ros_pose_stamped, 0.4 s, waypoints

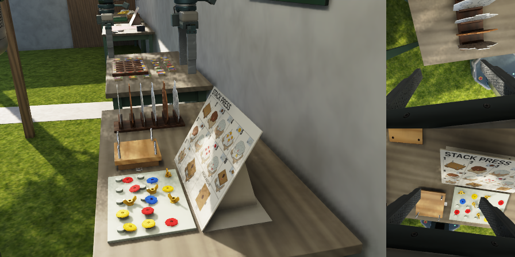R 668 -25 352, 0 -1 -100, 0 -100 1, 128. L 431 506 317, 0 -1 -100, 0 -100 1, 128. Base. Camera 450 -1147 596, 19 91 -37, 98 -21 -2
right_pose: {position: {x: 0.6676, y: -0.0249, z: 0.3517}, orientation: {x: 1.000, y: 0.000, z: -0.001, w: 0.003}}
right_gripper: {position: 0.1280}
left_pose: {position: {x: 0.4307, y: 0.5065, z: 0.3166}, orientation: {x: 1.000, y: 0.001, z: 0.000, w: 0.003}}
left_gripper: {position: 0.1280}
base: {forward: 0.0000, left: 0.0000, turn_left: 0.000}

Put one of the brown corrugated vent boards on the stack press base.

right_pose: {position: {x: 0.6695, y: -0.0299, z: 0.3504}, orientation: {x: 1.000, y: -0.001, z: -0.001, w: 0.001}}
left_pose: {position: {x: 0.4327, y: 0.5019, z: 0.3183}, orientation: {x: 1.000, y: 0.000, z: -0.001, w: 0.001}}
base: {forward: 0.0001, left: -0.0003, turn_left: -0.001}
